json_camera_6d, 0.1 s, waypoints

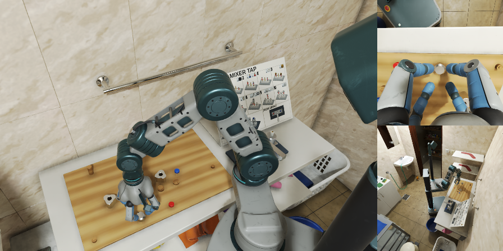R -164 276 961, -2 75 67, -96 -19 19, 42, tips 0 -30 158, 31 0 158, 0 30 158, -30 0 157. Base. Camera 916, 2 -74 -67
{"arm": {"position": [-0.164, 0.276, 0.961], "rotation": [-0.266, 0.639, -0.722, -0.964, -0.189, 0.188], "gripper": 0.042, "thumb": [0.000, -0.030, 0.158], "index": [0.031, 0.000, 0.158], "middle": [0.000, 0.030, 0.158], "ring": [-0.030, 0.000, 0.157]}, "base": [0.000, 0.000, 0.000]}

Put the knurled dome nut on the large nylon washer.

{"arm": {"position": [-0.165, 0.287, 0.971], "rotation": [-0.253, 0.641, -0.725, -0.967, -0.182, 0.177], "gripper": 0.042, "thumb": [0.000, -0.030, 0.158], "index": [0.031, 0.000, 0.158], "middle": [0.000, 0.030, 0.157], "ring": [-0.031, 0.000, 0.158]}, "base": [0.001, 0.000, 0.000]}
